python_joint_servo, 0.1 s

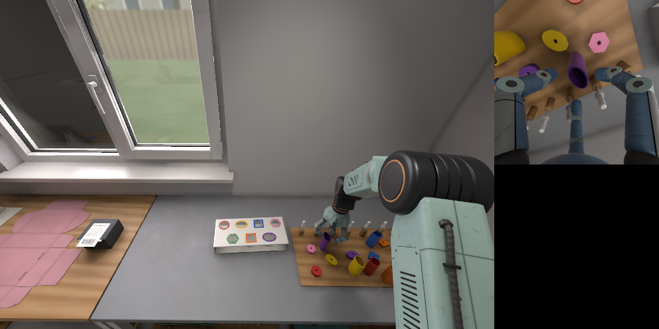R joints 11 43 92 2 41 -43, 532 -109 116, -1 1 -100, 87 50 0, 58, tips 0 -37 146, 32 18 147, -32 18 147. Torso joints 310. Base. Camera 57 213 799, 81 3 -58, 4 -100 0
arm.servo_j([0.200, 0.742, 1.598, 0.036, 0.721, -0.747])
arm.gripper.move(0.058)
arm.move_thumb(0.000, -0.037, 0.146)
arm.move_index(0.032, 0.018, 0.147)
arm.move_middle(-0.032, 0.018, 0.147)
torso.move(0.310)
base.move(0.000, 0.000, 0.000)

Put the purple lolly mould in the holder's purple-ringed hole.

arm.servo_j([0.200, 0.768, 1.596, 0.037, 0.698, -0.764])
arm.gripper.move(0.049)
arm.move_thumb(0.000, -0.032, 0.146)
arm.move_index(0.028, 0.015, 0.147)
arm.move_middle(-0.029, 0.017, 0.147)
